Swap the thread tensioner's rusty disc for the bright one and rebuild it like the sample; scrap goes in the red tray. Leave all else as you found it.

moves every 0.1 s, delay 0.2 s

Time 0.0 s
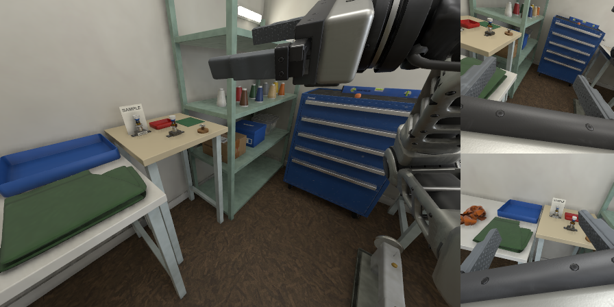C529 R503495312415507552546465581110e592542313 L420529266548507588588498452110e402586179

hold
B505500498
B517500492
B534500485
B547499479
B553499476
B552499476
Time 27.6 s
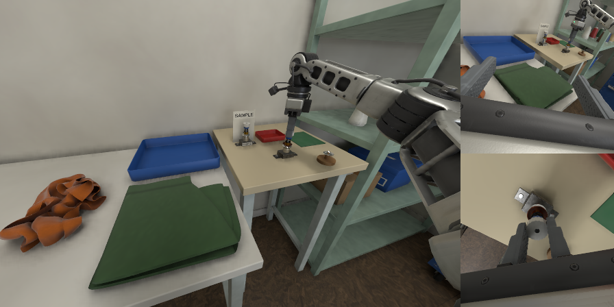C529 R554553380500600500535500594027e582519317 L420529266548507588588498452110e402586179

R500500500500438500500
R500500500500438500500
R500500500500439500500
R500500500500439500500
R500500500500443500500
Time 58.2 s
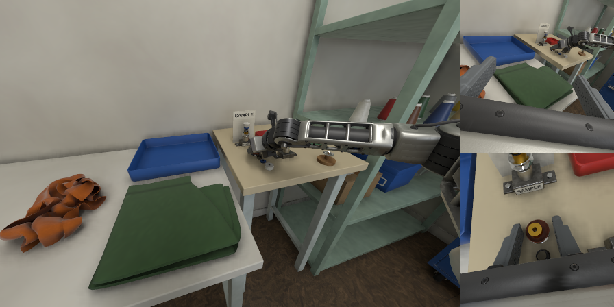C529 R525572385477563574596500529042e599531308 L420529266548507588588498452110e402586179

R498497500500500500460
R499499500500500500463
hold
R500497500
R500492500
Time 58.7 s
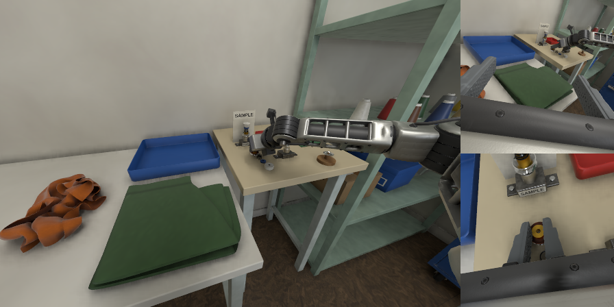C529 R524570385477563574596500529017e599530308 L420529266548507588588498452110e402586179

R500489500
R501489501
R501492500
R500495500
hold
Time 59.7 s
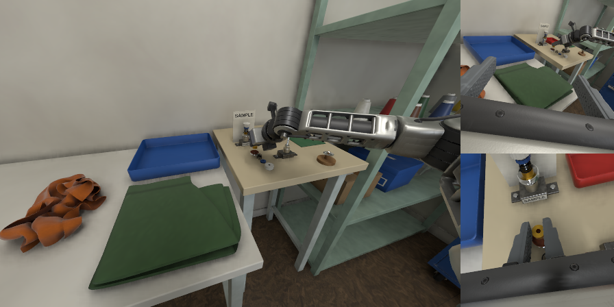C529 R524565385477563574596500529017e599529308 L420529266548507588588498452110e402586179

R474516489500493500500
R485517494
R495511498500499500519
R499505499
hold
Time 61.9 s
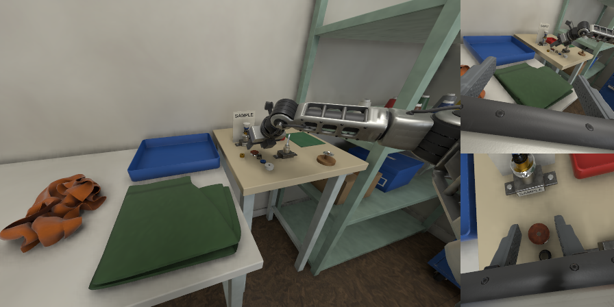C529 R525567385480574564596500529048e596526310 L420529266548507588588498452110e402586179

R500509500
hold
hold
hold
R499500500500500500460
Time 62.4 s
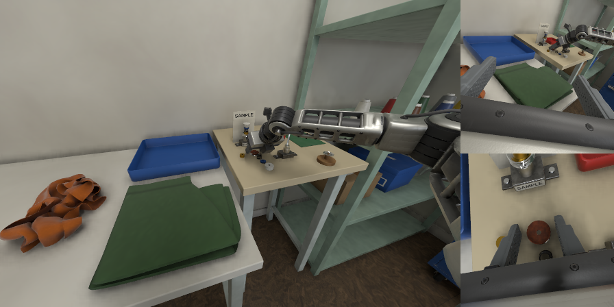C529 R524572385480574564596500529048e595528311 L420529266548507588588498452110e402586179

R500500500500500500460
R500500500500500500468
hold
R500496500
R500490500
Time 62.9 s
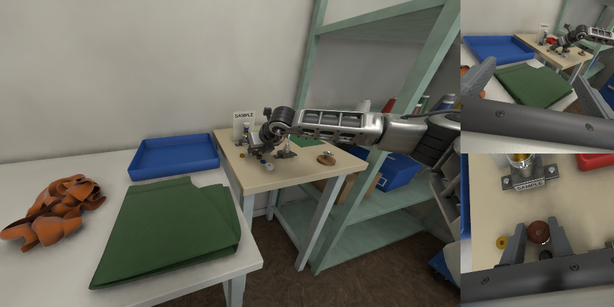C529 R524572385480574564596500529031e595528311 L420529266548507588588498452110e402586179

R500484500
R500481500
R500484500
R500491500
hold
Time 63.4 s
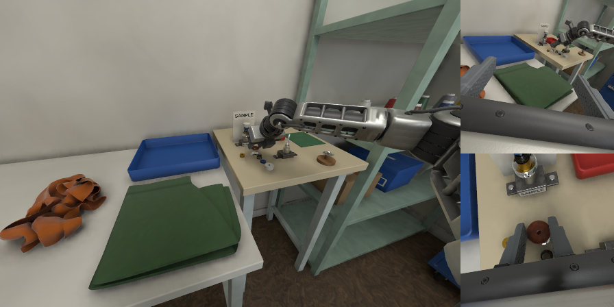C529 R524566385480574564596500530031e595526310 L420529266548507588588498452110e402586179

hold
R500486500
R500472500
R500461500e497486499
R500459500e495483499
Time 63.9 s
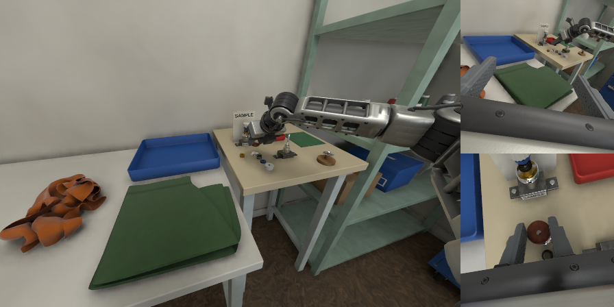C529 R524562385480574564596500529031e595525310 L420529266548507588588498452110e402586179

R500457500e493482500
R500457501
R502458505
R507463511500501500500
R516477525500503500500
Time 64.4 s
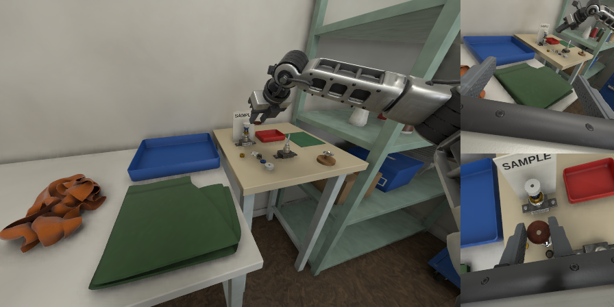C529 R524540385480574564596500529031e592517310 L420529266548507588588498452110e402586179

R524490538500505500500
R527499545500506500500
R528500546501507500500
R529500546501507500500
R529502546501506500500
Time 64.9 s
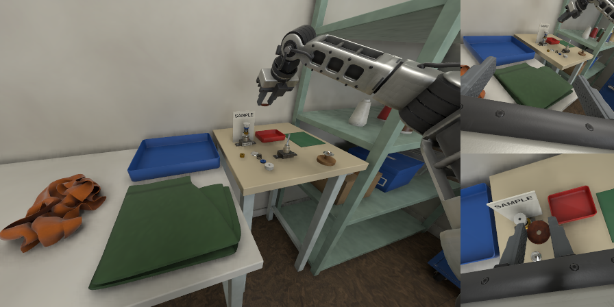C529 R533529400484575564597501524031e585514313 L420529266548507588588498452110e402586179

R526512541501506499500
R521523534501505499500
R513534522
R506541510501501500500
R502544503
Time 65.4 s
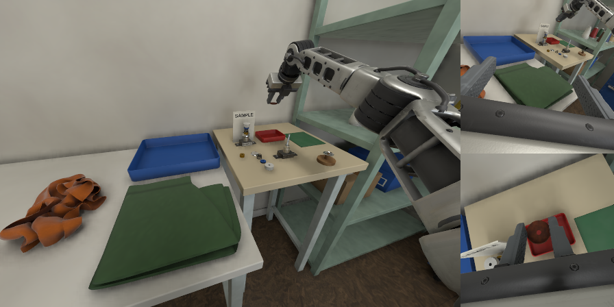C529 R547534422491575566599500513031e570515320 L420529266548507588588498452110e402586179

R501543500
R499538499
R500530500
R500517500
R500506500
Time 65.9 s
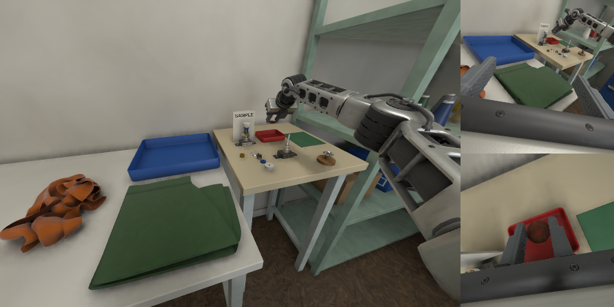C529 R549556425492574567599500512031e576525320 L420529266548507588588498452110e402586179

hold
hold
R499511499
R498521499
R499526499e504506499
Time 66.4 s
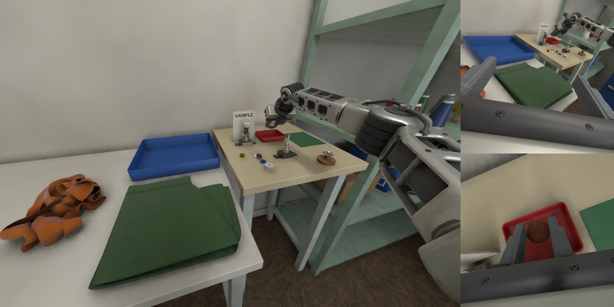C529 R548560425492574567599500512031e577527320 L420529266548507588588498452110e402586179

R500523500
R500516500
R500510500500500500515
R500504500
hold
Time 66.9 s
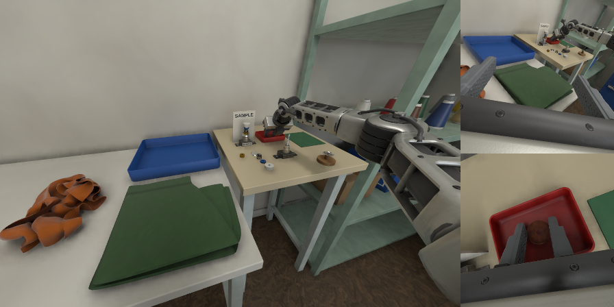C529 R548572424492574567599500512031e578531320 L420529266548507588588498452110e402586179

R500500500
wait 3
R500485500
R500469500
R500458500
R500456500
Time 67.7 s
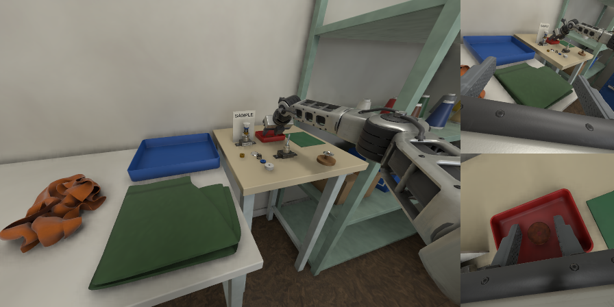C529 R548568424492574567599500512046e578530320 L420529266548507588588498452110e402586179

R500455500
R499455499
R498455497
R496457493
R489466482502498500500
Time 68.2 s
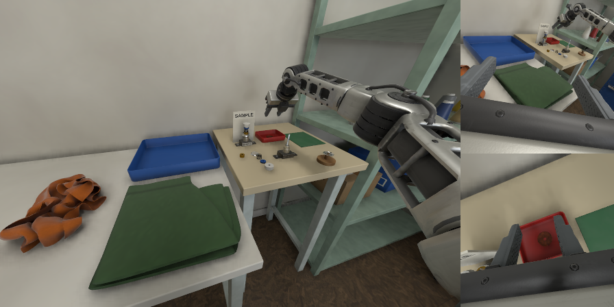C529 R548544424491574567599500513046e574521320 L420529266548507588588498452110e402586179

R482478471504496500500
R478489462504495501500
R473497456504494501500
R471502452505493501500
R471505452505493501500e527503484
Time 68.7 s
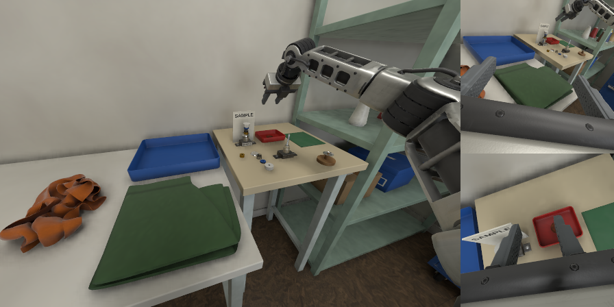C529 R539531410487570570598500518046e582515315 L420529266548507588588498452110e402586179

R473514456504494502500
R476526462503495502500
R483538473502496501500
R491545485
R496547494
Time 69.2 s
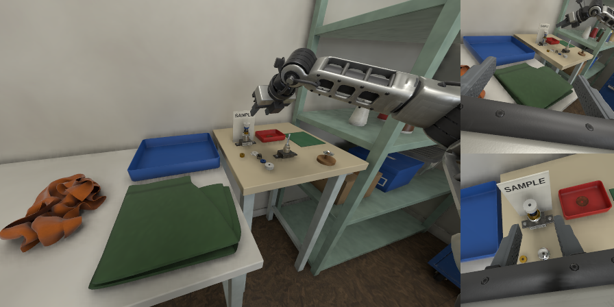C529 R526538388478564574596500528046e596518308 L420529266548507588588498452110e402586179

R499546498
R499542499e503511500
R500536500500499500500e502508500
R500522500
hold
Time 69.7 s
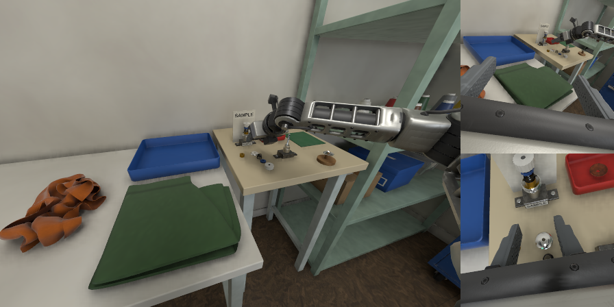C529 R524562385477564574595500530046e599526308 L420529266548507588588498452110e402586179

hold
hold
hold
R501510500
R501520501
R501521501
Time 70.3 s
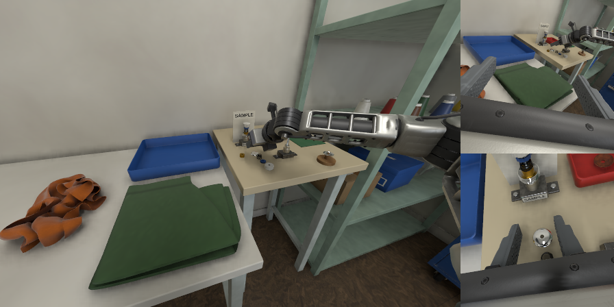C529 R524565385477564574595500530046e599528308 L420529266548507588588498452110e402586179

R500513500
R499506499
R500502500
hold
R500501500500500500497
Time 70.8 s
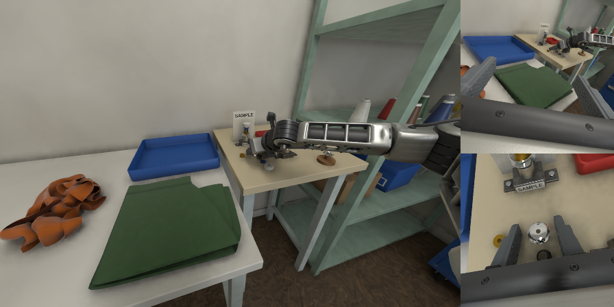C529 R524573385477563574595500530046e599530308 L420529266548507588588498452110e402586179

hold
R500501500500500500497
hold
R500501500499500500497
hold
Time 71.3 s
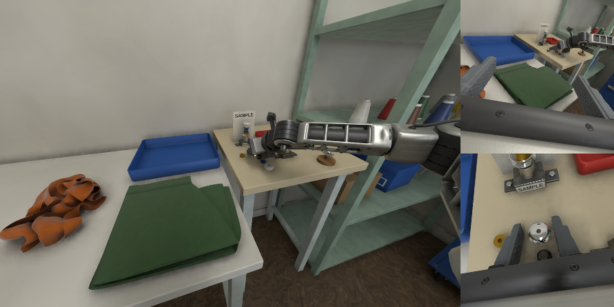C529 R524573385476563574595500530040e599531308 L420529266548507588588498452110e402586179

R500501500500500500497
hold
R499501500500500500497
hold
R499501500499500500497
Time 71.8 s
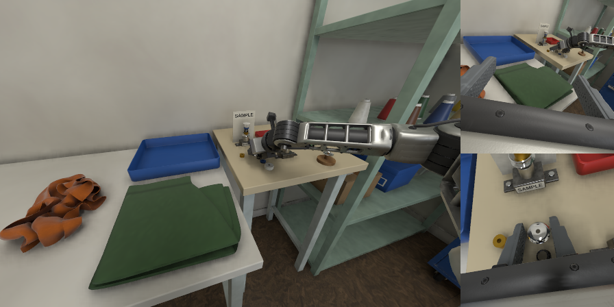C529 R524573385477563574595500530032e599531308 L420529266548507588588498452110e402586179

hold
hold
hold
R500497500
R500493500
R500487501
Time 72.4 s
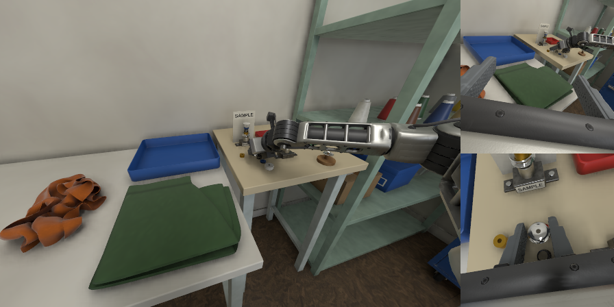C529 R524573385477564574595500530032e599531308 L420529266548507588588498452110e402586179

R500485501
R500490500
hold
hold
hold
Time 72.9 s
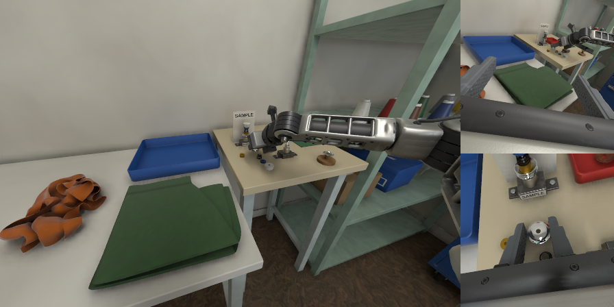C529 R524568385477564573595500530032e599529308 L420529266548507588588498452110e402586179

R500485500
R500471500
R502461500e499485498
R506460499500501500500
R518464498500504500500
R530473497500507500500
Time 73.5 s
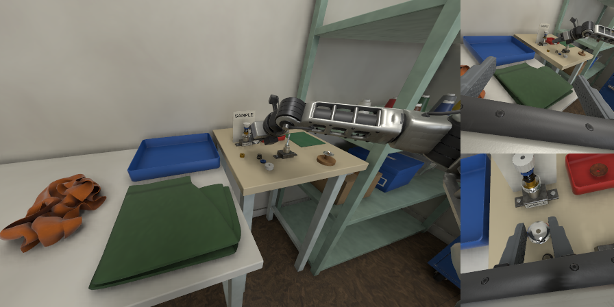C529 R525558385477564573595500530032e599526307 L420529266548507588588498452110e402586179

R538485496500508500500
R543494495500509500500
R545499494500510500500
R542503494500509500500
R528510496500506500500
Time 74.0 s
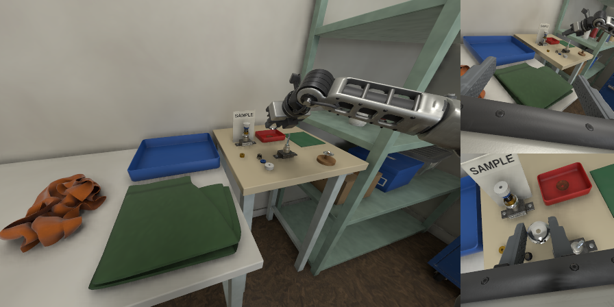C529 R541545383485564576598500519032e606525300 L420529266548507588588498452110e402586179

R515515499500503500500
R505511500
R502504500500501499500
hold
hold
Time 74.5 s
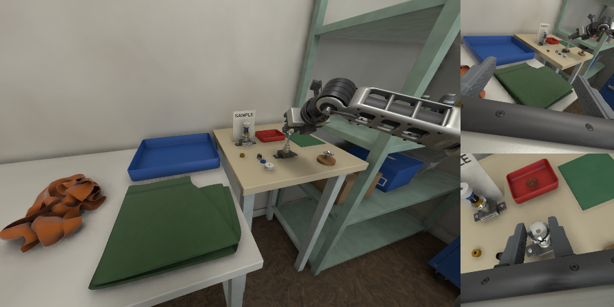C529 R554550381492563577600501509032e612529294 L420529266548507588588498452110e402586179

R499502500
R499504500
R499505499
R500505499
R500505500
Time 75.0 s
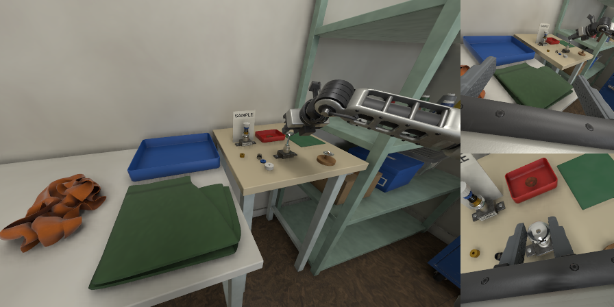C529 R554550381494563577600500509032e612529294 L420529266548507588588498452110e402586179

R500505500
hold
hold
hold
R500507500
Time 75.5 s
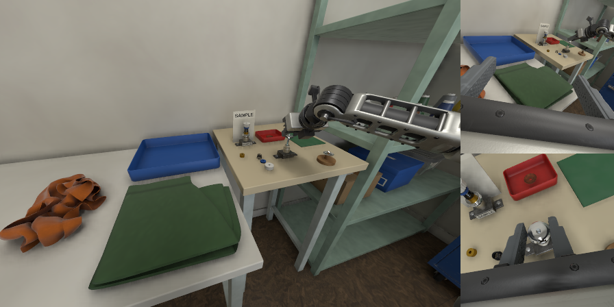C529 R554553381494563577600500509032e612530294 L420529266548507588588498452110e402586179

R500515500
R500520500
R500519500
R500515500
R500509500500500500514
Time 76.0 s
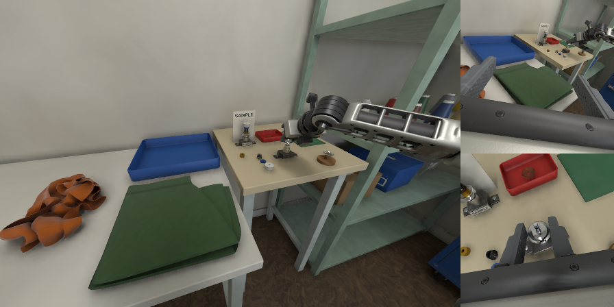C529 R554559381494563577600500509032e613531294 L420529266548507588588498452110e402586179

R500504500
hold
hold
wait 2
R500486500
R501472500e499491500
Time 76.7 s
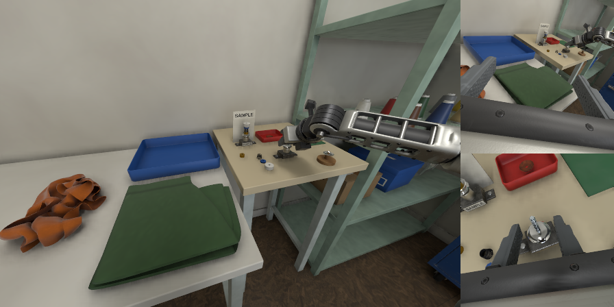C529 R554562381494563577600500509046e613532293 L420529266548507588588498452110e402586179

R505464499500501500500
R512465497500503500503
R527477492499506500500
R542490488499510500500
R551499487500512500500
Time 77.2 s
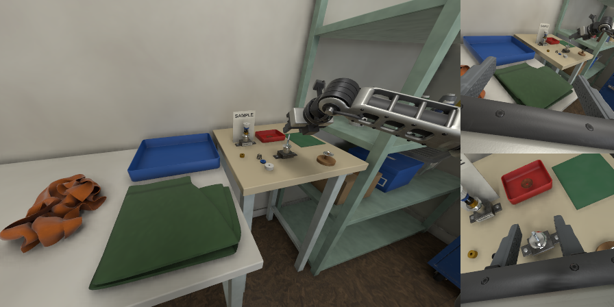C529 R557548380496563577600500506049e613529293 L420529266548507588588498452110e402586179

R551505486500512500500
R547514487500511500500
R539523489500509500500
R526528493499506500500
R513527497
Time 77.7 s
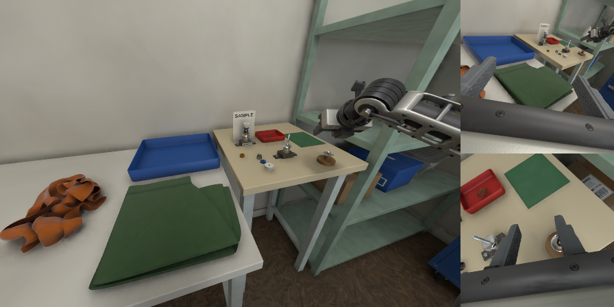C529 R583551373511564576599500485049e620536280 L420529266548507588588498452110e402586179

R504517499500501500500
hold
hold
R500500500
R500501500
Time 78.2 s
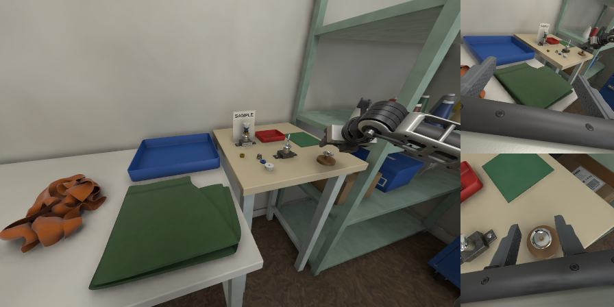C529 R588560372514564575598500481049e623539274 L420529266548507588588498452110e402586179

R499507499
R499512497
R500514497e500506496
R500512499
hold
R500502500
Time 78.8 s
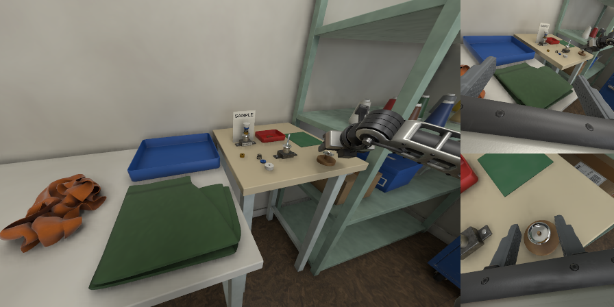C529 R588564371514564575598500481049e623540273 L420529266548507588588498452110e402586179

hold
R500500500500500500460
R500500500500500500460
R500500500500500500467
hold
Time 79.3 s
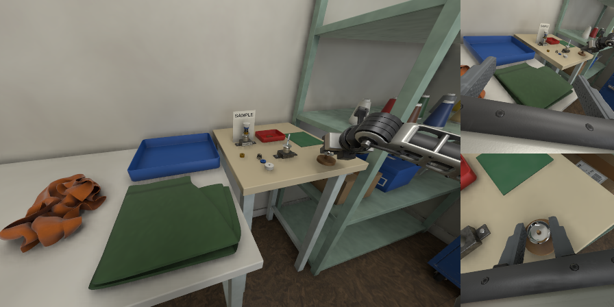C529 R588565371514564575598500481032e623541273 L420529266548507588588498452110e402586179

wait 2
R500490500
R499478500
R495465502500499500500
R489460504500497500500
R476464507500494500500
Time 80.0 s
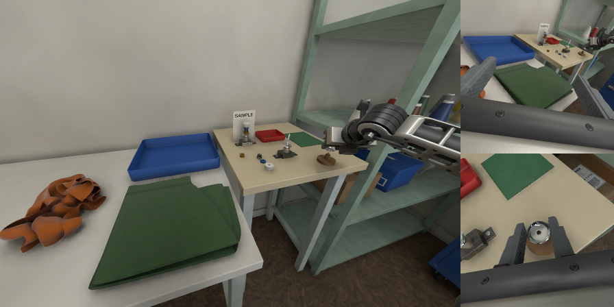C529 R587559371514564575598500481032e623540273 L420529266548507588588498452110e402586179

R464473511500492500500
R455485514500490500500
R452495515500489500500
R452500515501489500500
R456502514500490500500
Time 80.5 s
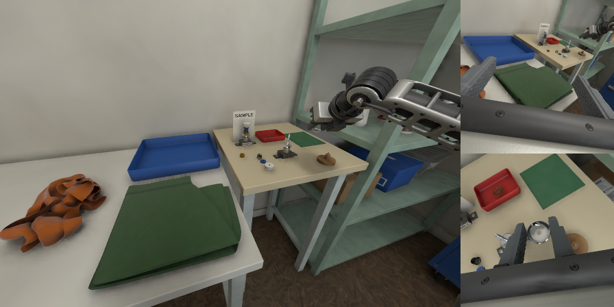C529 R571545376504564576600500495032e618533285 L420529266548507588588498452110e402586179

R469508510500492500500e489490514
R483513505e496495505
R494509501e499499501
R498504500500499500500e500501500
Re500501500
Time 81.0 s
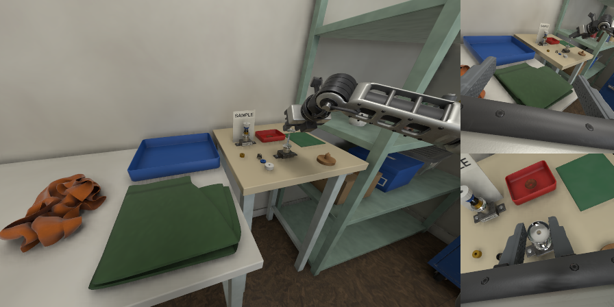C529 R554548382494564576600500508032e612528294 L420529266548507588588498452110e402586179

hold
hold
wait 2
R500501500
R500503500
R500504500
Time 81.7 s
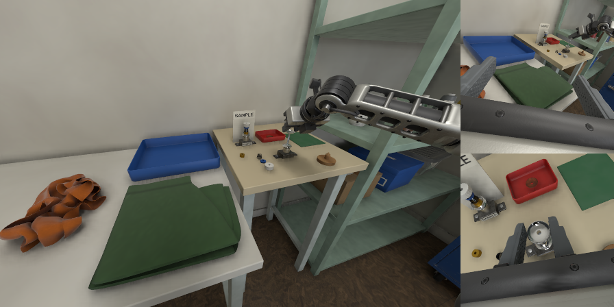C529 R554549382493564576600500509032e612528294 L420529266548507588588498452110e402586179

R500505500
R500505500
R500504500
hold
hold
